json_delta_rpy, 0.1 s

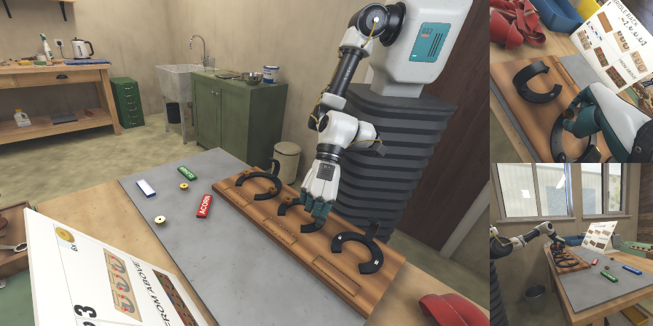R 489 -352 57, 0 1 -100, 94 -34 0, 11, tips 15 29 124, 15 66 126, 6 45 70, -10 41 62, -22 41 56. Base. Camera 928 -525 447, -87 -3 -50, -7 100 5

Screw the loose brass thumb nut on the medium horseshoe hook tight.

{"arm": {"grip": 0.15, "thumb": {"thumb_x": -3.7, "thumb_y": 0.6, "thumb_z": 0.0}, "index": {"index_x": 3.3, "index_y": -0.5, "index_z": 0.0}}}
